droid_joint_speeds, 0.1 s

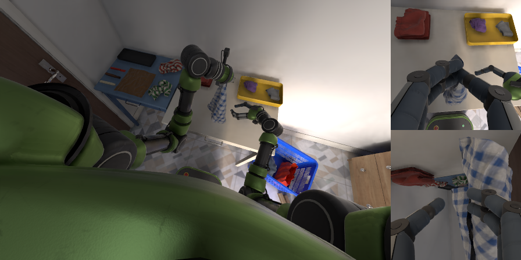R joints 4 -3 109 44 -50 -156, 560 -78 944, 24 85 -48, -96 27 -1, 29, tips 0 -24 146, 12 23 147, -12 23 147. L joints -16 21 134 37 -104 112, 551 31 1161, 63 -12 -77, -11 -99 6, 0, tips 0 4 144, 12 0 146, -12 -3 147. Torso joints 629. Base. Camera 89 18 1610, 37 12 -92, 31 -95 0

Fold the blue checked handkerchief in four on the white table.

[-0.10, -0.11, 0.00, 0.01, 0.33, 0.11, 0.76, 0.000, 0.000, 0.000, 0.000, 0.000, 0.000, 0.000, 0.000, 0.000, 0.00, 0.00, 0.00, 0.00, 0.00, 0.00, 1.00, 0.000, 0.000, 0.000, 0.000, 0.000, 0.000, 0.000, 0.000, 0.000, 0.000, 0.000, 0.000, 0.00]
